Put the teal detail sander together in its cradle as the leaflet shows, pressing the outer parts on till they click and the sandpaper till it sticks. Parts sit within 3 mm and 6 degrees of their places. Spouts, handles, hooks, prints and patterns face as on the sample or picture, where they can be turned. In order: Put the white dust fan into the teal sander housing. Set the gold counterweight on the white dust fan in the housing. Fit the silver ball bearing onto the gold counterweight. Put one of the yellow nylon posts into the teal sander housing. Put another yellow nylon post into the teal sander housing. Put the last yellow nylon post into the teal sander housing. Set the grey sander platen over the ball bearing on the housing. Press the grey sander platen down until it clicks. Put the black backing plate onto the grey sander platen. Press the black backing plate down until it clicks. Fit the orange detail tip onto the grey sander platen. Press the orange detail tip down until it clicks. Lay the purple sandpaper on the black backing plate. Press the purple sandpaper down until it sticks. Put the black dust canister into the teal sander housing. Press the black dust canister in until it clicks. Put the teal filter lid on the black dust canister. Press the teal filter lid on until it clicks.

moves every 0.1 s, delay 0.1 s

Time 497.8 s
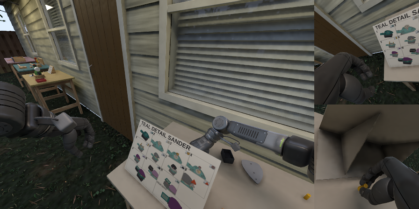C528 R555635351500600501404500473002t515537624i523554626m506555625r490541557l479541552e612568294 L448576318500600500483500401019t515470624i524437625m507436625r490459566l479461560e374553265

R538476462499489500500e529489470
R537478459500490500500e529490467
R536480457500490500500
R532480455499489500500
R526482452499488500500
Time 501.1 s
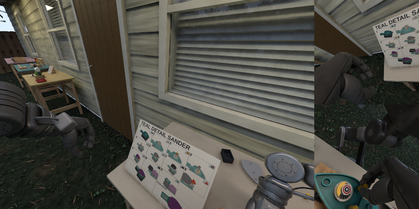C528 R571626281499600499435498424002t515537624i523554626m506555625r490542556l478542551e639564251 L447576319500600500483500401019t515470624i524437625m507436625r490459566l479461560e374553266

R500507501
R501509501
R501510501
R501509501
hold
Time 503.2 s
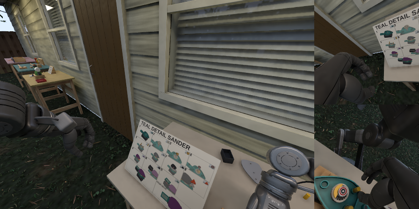C528 R571620281498600498435498424025t515527624i524567626m506567625r490540565l479539559e639563251 L447576319500600500483500401019t515470624i524437625m507436625r490459566l479461560e374553266

R504496500500502500500i500499500m500499500
R512491500500506500500
R523487502500512500500
R533485504500516500500
R539486507500519500500
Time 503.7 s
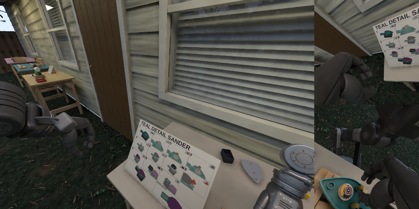C528 R580615282498600499425497434024t515527624i524566626m506566625r490540566l479539559e640564240 L447576319500600500483500401019t515470624i524437625m507436625r490459566l479461560e374553266

R542488510500520499500
R543492512500520499500
R544494515500521499500
R543497516500520499500
R543498517500520499500
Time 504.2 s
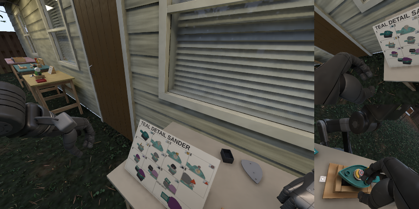C528 R600611288498600499407498462024t515527624i524566626m506566625r490540566l479539559e641564228 L447576319500600500483500401019t515470624i524437625m507436625r490459566l479461560e373553266

R543500517500520499500
R542502517500520499500e500504496 Le500500501
R542504518500521499500
R542505519501521499500
R541507519500520499500
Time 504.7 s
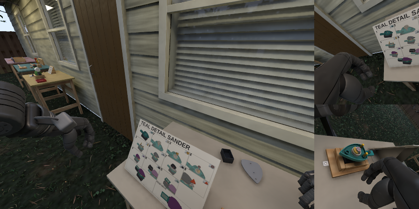C528 R622612296498600500400498498024t515527624i524566626m506566625r490540566l479539559e640565225 L447576319500600500483500401019t515470624i524437625m507436625r490459566l479461560e373553266

R540509519500520499500
R540511520500520499500
R538513521500520499500
R537515521500520499500
R535517521500520499500
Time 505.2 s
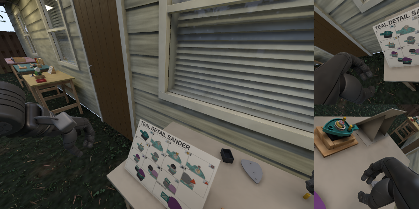C528 R643618306498600500406498534024t515527624i524566626m506566625r490540566l479539559e641564230 L447576319500600500483500401019t515470624i524437625m507436625r490459566l479461560e373553266

R534521520500520499500
R532524521500521498500
R528527520500520498500
R524530520500520499500
R519531517500517499500
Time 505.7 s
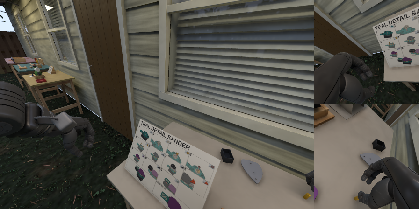C528 R660631316499600500424500565024t515527624i524566626m506566625r490540566l479539559e640565241 L447576319500600500483500401019t515470624i524437625m507436625r490459566l479461560e373553266

R512528513500513499500e497503519
R506519508501508499500
R502507503
R499502499
hold
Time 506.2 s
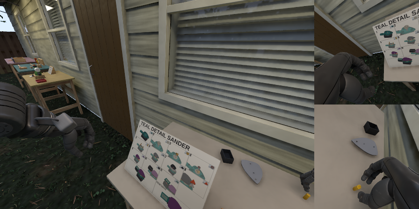C528 R666641321500600500436500577024t515527624i524566626m506566625r490540566l479539559e639567249 L447576319500600500483500401019t515470624i524437625m507436625r490459566l479461560e373553265

hold
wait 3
R498498500
hold
hold
hold
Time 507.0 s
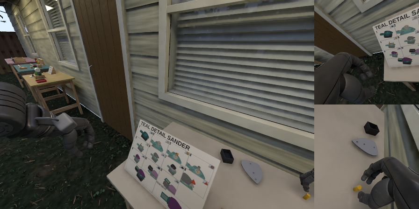C528 R665641321500600500436500577024t515527624i524566626m506566625r490540566l479539559e639567248 L447576319500600500483500401019t515470624i524437625m507436625r490459566l479461560e373553266

R499505501
R499511501
R499513501
R499511500
R499510500
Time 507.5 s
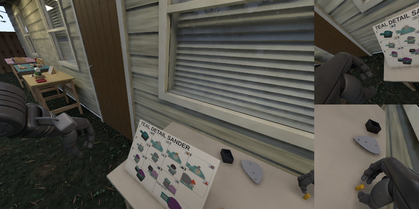C528 R665646321500600500436500577024t515527624i524566626m506566625r490540566l479539559e638568250 L447576319500600500483500401019t515470624i524437625m507436625r490459566l479461560e373553266

R500509500
R499506500
hold
hold
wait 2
Rt500503500i500497500m500498500
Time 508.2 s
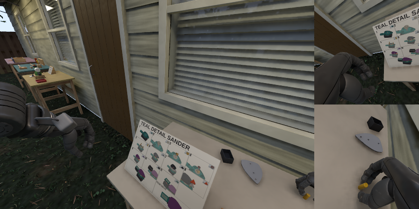C528 R665649321500600500436500577024t515527624i524566626m506566625r490540566l479539559e638570252 L447576319500600500483500401019t515470624i524437625m507436625r490459566l479461560e373553266

Rt500505500i500494500m500495500
hold
Rt500504500i500494500m500495500
Rt500504500i500494500m500495500
Rt499504500i500494500m500495500
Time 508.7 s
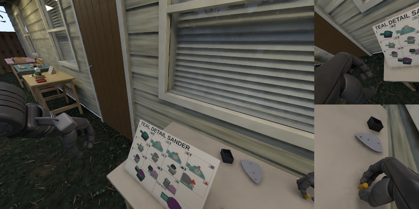C528 R665649321500600500436500577012t516533624i524559626m506560625r490540566l479539559e638570252 L447576319500600500483500401019t515470624i524437625m507436625r490459566l479461560e373553266

Rt499504500i500494500m500495500
Rt500505500i500494500m500495500
Rt500503499i500498499m500499499
Rt501509497i499496498m499497498r500501498l500500499
Rt502515494i498495496m499494496r500500497l500500497
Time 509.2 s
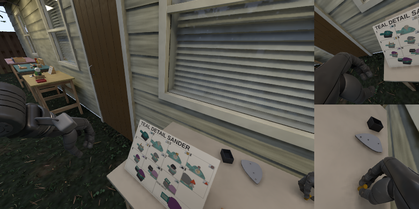C528 R665649321500600500436500577004t515535625i524553626m507556626r490540566l479539559e638570252 L447576319500600500483500401019t515470624i524437625m507436625r490459566l479461560e373553266

Rt502516494i498493497m499493496l501500497
Rt501509497i499495498m500495498r500500497
Rm500495498r500500497l501501498
Ri498495498l500500498
Rt500508497r500500497l500500498
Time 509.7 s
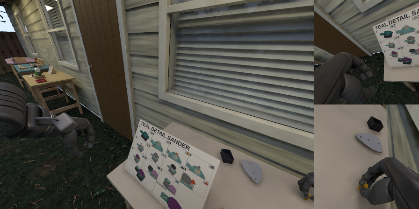C528 R665649321500600500436500577002t516538624i524553625m506556625r490540561l479540556e638570252 L447576319500600500483500401019t515470624i524437625m507436625r490459566l479461560e373553266

Rl500500498
hold
R499494500r500501498l500501498
R497487499500499500500
R493478496500495500500
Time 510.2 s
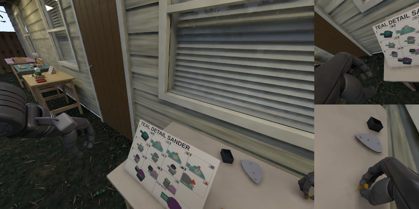C528 R665648321500600500436500577002t515537624i523553625m506556625r491541558l479540553e638570252 L447576319500600500483500401019t515470624i524437625m507436625r490459566l479461560e373553265

R487472492500489500500r499501499l500501499
R480468488500485500500
R474468484500483500500
R469470481499482500500t500510497m500494497r500501499
R466473479499481501500t500512496i499494498m500493497
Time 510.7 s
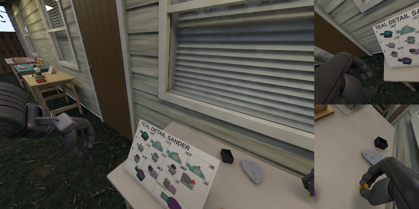C528 R656634315501600501420500560002t515537624i523553625m506556625r490542557l478542552e640566242 L447576319500600500483500401019t515470624i524437625m507436625r490459566l479461560e373553266

R465477479500481501500t500513495i499493497m500493496r500501499
R464481478500481501500r500501499
R462484477499481500500
R460486476499480500500t500513496
R461488477500481501500
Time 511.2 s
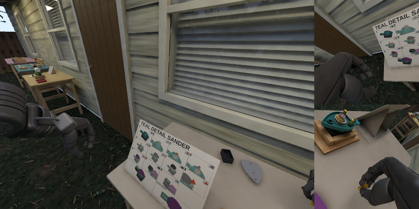C528 R638624304501600500405501530002t515538623i524552625m506556625r490543556l478542551e640564229 L447576319500600500483500401019t515470624i524437625m507436625r490459566l479461560e373553266

R460489476500481501500
R460491476499481501500
R460493476499481501500e500503489
R459495476499481501500
R459497476500481500500
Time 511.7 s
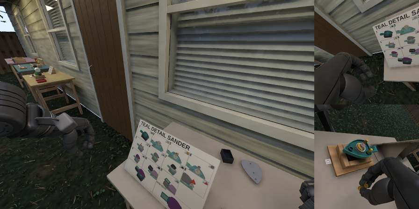C528 R618619291500600501400500496002t515538624i524552625m506556625r490543556l478542551e640565221 L447576319500600500483500401019t515470624i524437625m507436625r490459566l479461560e373553266

R460498475499481500500
R461500476499481501500
R461502476500482501500
R462505477500482501500
R467508481500484501500
